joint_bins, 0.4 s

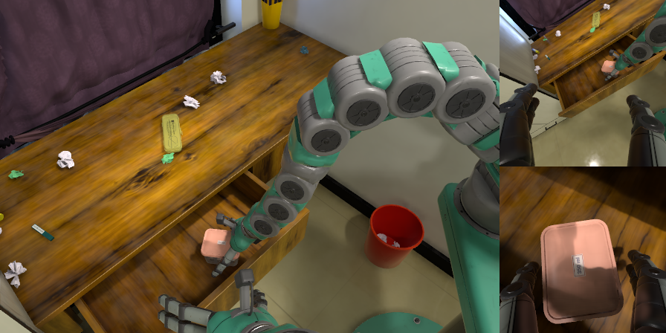R joints -12 18 2 29 26 -7 76, 684 -134 660, 51 -4 -86, -9 -100 0, 126, tips 0 -75 146, 12 74 147, -12 74 147. L joints 2 4 22 29 2 8 -8, 629 147 1014, 51 -53 -67, -86 -38 -35, 126, tips 0 75 145, 12 -74 147, -12 -74 147. Camera 542 359 1598, 9 -64 -76, -99 -14 0

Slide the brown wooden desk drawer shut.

123 118 120 135 149 129 132 254 128 128 128 128 128 128 128 128 128 128 128 128 128 128 128 128 255 128 128 128 128 128 128 128 128 128
